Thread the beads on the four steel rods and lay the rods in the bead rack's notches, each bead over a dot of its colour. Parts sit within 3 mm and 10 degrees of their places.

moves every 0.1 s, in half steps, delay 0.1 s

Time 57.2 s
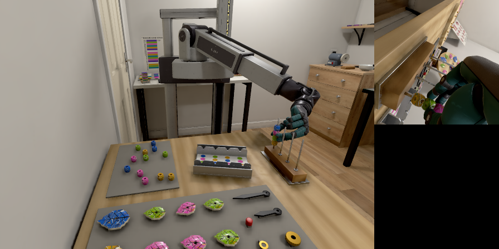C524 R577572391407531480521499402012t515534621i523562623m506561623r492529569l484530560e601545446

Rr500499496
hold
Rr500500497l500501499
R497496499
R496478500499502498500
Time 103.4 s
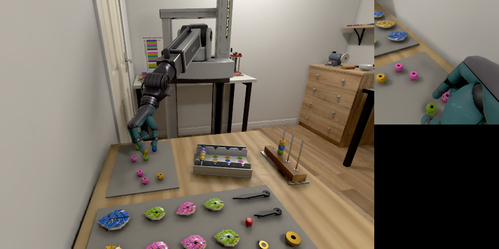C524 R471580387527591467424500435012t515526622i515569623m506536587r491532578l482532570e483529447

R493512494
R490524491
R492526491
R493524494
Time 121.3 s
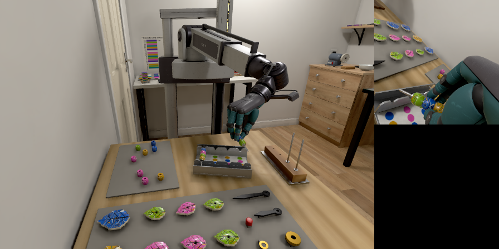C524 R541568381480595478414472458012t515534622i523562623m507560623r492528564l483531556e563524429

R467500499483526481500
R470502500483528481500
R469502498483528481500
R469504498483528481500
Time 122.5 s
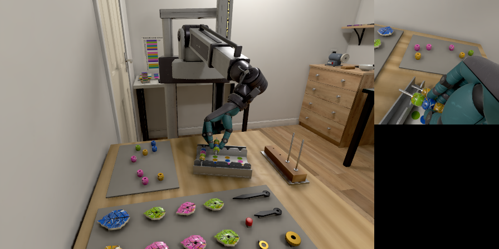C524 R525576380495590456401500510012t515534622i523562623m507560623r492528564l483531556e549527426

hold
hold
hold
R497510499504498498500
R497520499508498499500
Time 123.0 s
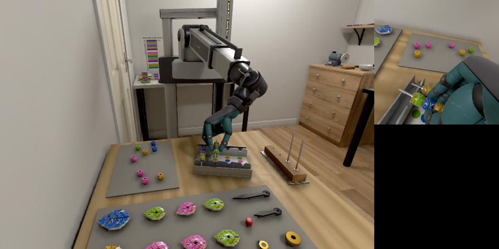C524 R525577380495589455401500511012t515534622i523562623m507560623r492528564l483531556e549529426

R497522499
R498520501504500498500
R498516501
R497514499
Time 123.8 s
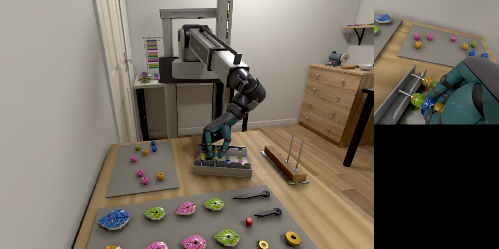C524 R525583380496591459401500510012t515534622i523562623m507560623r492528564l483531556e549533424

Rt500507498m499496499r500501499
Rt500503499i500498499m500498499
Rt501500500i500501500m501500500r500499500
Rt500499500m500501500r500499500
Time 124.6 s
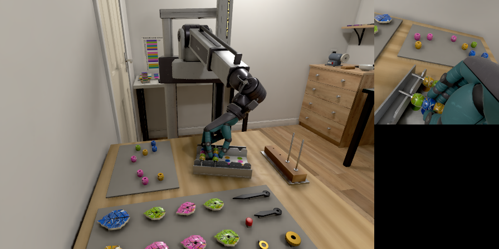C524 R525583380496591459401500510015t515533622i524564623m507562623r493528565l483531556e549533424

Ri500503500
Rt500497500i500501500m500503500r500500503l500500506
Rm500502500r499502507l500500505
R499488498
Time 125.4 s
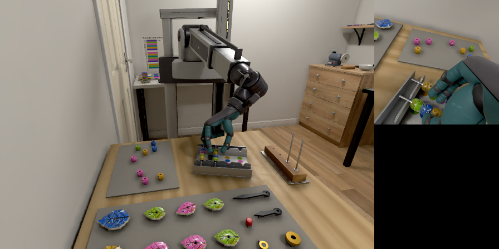C524 R527577380496591459401500510024t515528622i524567623m507567623r492529573l483530564e550528424

R528468494r500501503l499502505
R520480496l500502504
hold
Rr500500501
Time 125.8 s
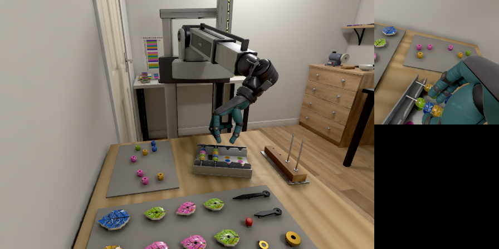C524 R532569379496591459401500510024t515528622i524567623m507567623r492531577l482532570e555521424

hold
hold
Rt500498501i500503501
Rt500490502i499513501m499494497
Rt500477502i497525499m498481484
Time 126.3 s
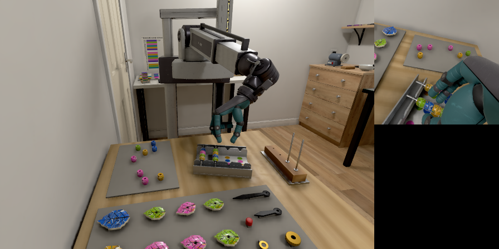C524 R533569379496591459401500510026t515527622i524569624m507567623r492531579l482532570e555521424

Rt500472501i494529496m499474472
Rt500474498i495523495m501478470
Rt500483497i495512496m501489484
Rt500491498i497505498m501496493
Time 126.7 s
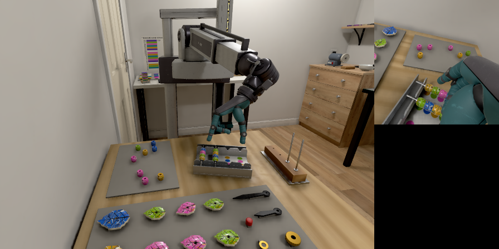C524 R533569379496591459401500510059t515496623i518601620m506539593r492531579l482532570e555521424

Rm500499496
Rt501500500m500499496
R491502495502498499500t500505500i500497501
R478504490505492496500t500508500i500493502
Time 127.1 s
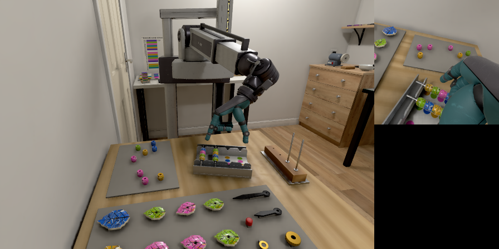C524 R532569379496591459400500510064t515491622i516603618m506536587r492531579l482532570e555521424

R461506484507484491500t500510500i500491503
R444508481508478488500t500511500i500492502
R433510476508474488500t500511500i500493502
R427510473506470489500t500511500i500492501
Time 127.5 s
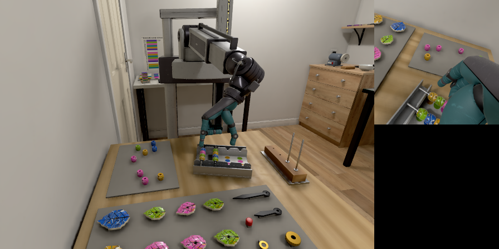C524 R523571376507593465400507497046t515504622i516593621m506536587r492531579l482532570e545520422

R425510472504470489500t500509500i500491501
R423512472501468491500t500506500i500491501
R420514471497468493500t500504500i500491501
R420514471494468496500t500504500i499490500
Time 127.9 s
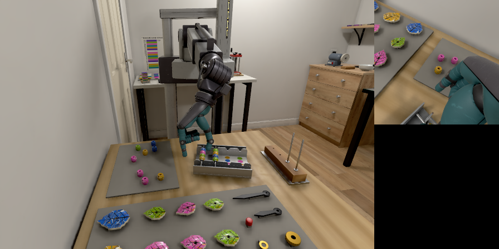C524 R508574370522593471405514474030t515514622i516583623m506536587r492531579l482532570e524520420

R422514470491468499500t500504500i499490500
R423516472490468502500t500506500i500492500
R424516474489472505500t500507500i500495500
R429512476488474507500t500507500
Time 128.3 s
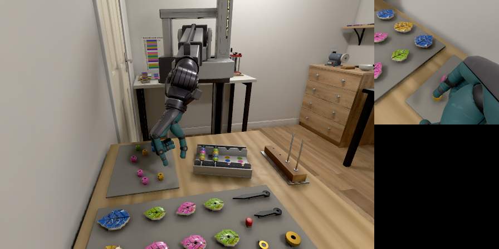C524 R489577363529591471415511448017t515521622i515571623m506536587r492531579l482532570e499525419

R440512478488478507500t500500499i500495499m500500499r500500499
R451510482489484509500t500505498i501490499m500499496r500499496l501499497
R462508488492490508500t500502500i500501500m500501500r500500499l500500501
R476506491493492505500m500501501
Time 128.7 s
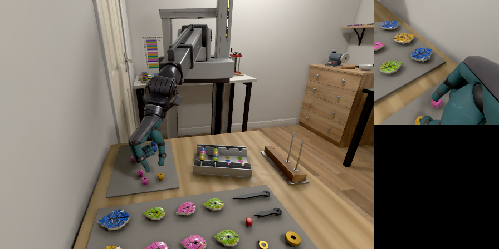C524 R479579360528591469422502438009t515525621i516564622m506536585r492531577l482532569e490529419

R487504495l500501502
R495500498m500500501
hold
hold
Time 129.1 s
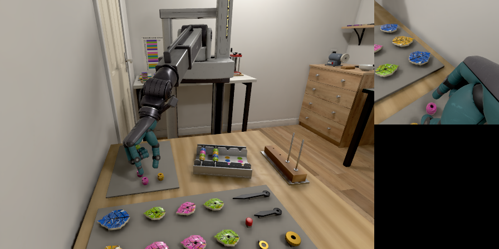C524 R476579359527590467424500435012t515526622i515569623m506537587r492531578l482532570e487530419

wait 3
R502502499
hold
hold
R499502498
R493512494
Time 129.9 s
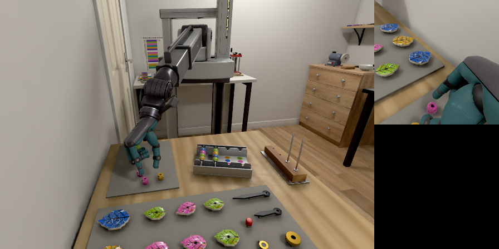C524 R476580359527591467424500436012t515526622i515569623m506537587r492531578l482532570e487530419

R490522491
R490526491
R491526493
R494522496
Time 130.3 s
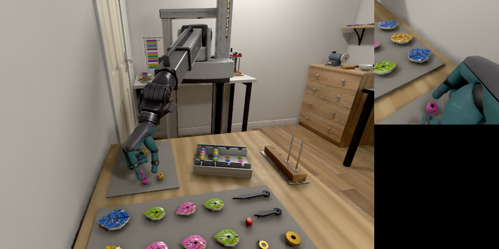C524 R475584357527591467424500436012t515526622i515569623m506537587r492531578l482532570e486534418

R497516497
R499508498
hold
hold
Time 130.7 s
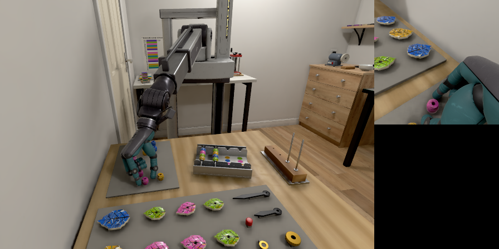C524 R474587357527590467424500436012t515526622i515569623m506537587r492531578l482532570e485537417

hold
Rt500504500i501494499
Rt500506500i501493499
Ri500495500
Rt500505500i500498500
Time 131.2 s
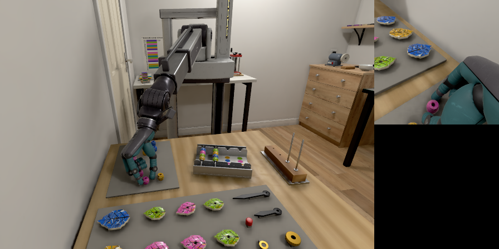C524 R474587357527591467424500436005t515530622i516564622m506537587r492531578l482532570e485537417

Rt500504500i500501500
Rt499504500i500498500
Rt500502499
Rt500505498i501492499m500499498r500500498l501500499
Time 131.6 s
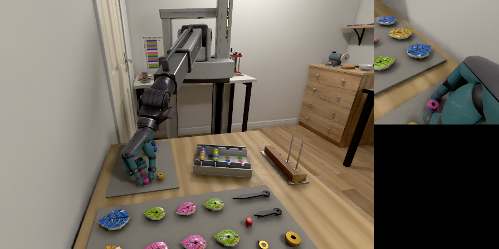C524 R474587357527591467424500436001t515534622i516564622m506537587r492531578l482532570e485537417

Rt501510496i502488497m500498496r500499496l501499496
Rt501511495m500498496l502499496
R500490500t501513496i501488497m501498496r500499496l502499496
R502470499m501498496r500499496l502499496
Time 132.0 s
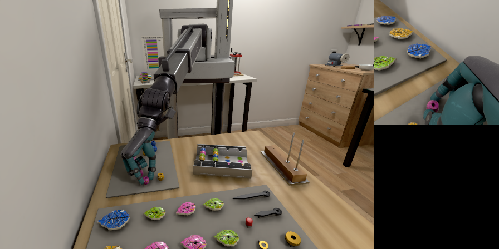C524 R474587357527591467424500436000t515534621i516561622m506535583r492530575l483531566e485537417

R516454502502502499500i502488497m500499496r500499496l501499496
R540444507505504496500m500499496r500499496l501499496
R564446512507508495500m500499496r500499496l500500497
R582454513508512494500m500499496r500499496l500500497
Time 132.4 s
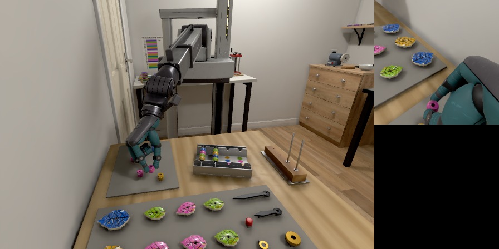C524 R480576358528591469422503437000t515534622i516561622m507533578r492529570l484530561e489529417

R593464514508514494500m500499496r500499496
R599468516507514497500m500499496r500499496l500501498
R600472516508516499500
R600472516506516499500t502512495m500500497r500500497l500501499
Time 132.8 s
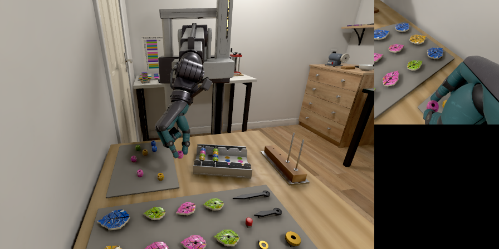C524 R501568362527592471416508447000t515534622i516561622m507532573r492528566l483531558e507519419

R599474516504516500500
R599474516502516499500
R601474517501516502500
R601476517499518503500t501512496m500501499r499501498
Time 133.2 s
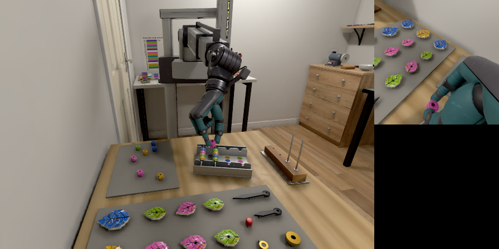C524 R523563366523592469409509458000t516534622i516561622m507532571r492528565l483531557e529513420

R599478518499518503500
R601478517497516503500
R601480517495516504500
R601482517495518504500
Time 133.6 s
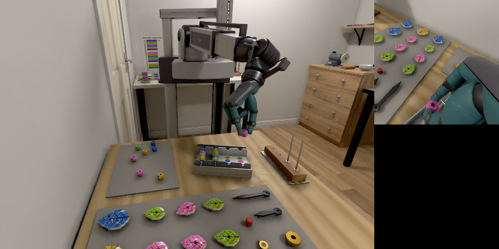C524 R545557370516592464404505471000t516534622i516561622m507533570r492529564l483531557e552510422

R599486518494516502500
R595488518494514502500
R585490516496512502500
R570494511496510502500
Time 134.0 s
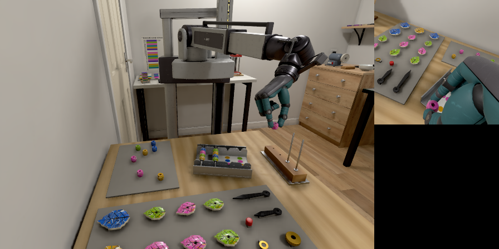C524 R567554374508591459402501483000t516534622i516561622m507533570r492529564l483531556e575509424

R551498508498508501500
R535500505
R519498503500502500500
hold
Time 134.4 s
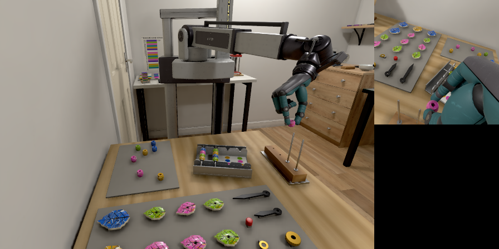C524 R577554375505590457401500488000t516534622i516561622m507533570r492529564l483531556e588509425

R499500498
hold
hold
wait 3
R495498498
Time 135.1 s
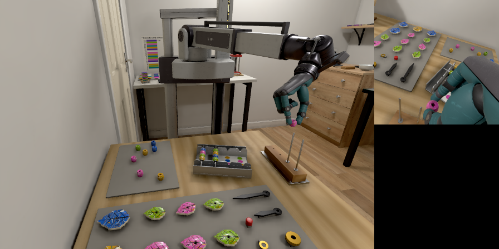C524 R578553376505590457401500488000t516534622i516561622m507533570r492529564l483531556e589509425

hold
R497500499
hold
R498500496
R499504483
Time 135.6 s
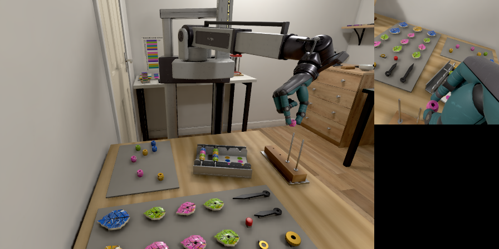C524 R578553375505590457401500488000t516534622i516561622m507533570r492529564l483531556e589509425

R499510472
R499516478
R498522490
R497528497
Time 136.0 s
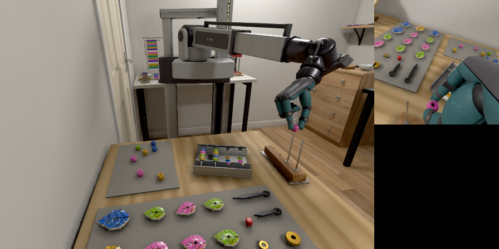C524 R578556371505590457401500488000t516534622i516561622m507533570r492529564l483531556e590510421

R497536499
R497552499
R499566498
R497570499
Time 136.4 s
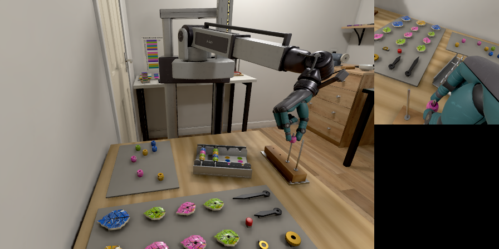C524 R578568371505590457401500488000t516534622i516561622m507533570r492529564l483531556e590521421

R497566499
R497550499
R500534500
R498516501
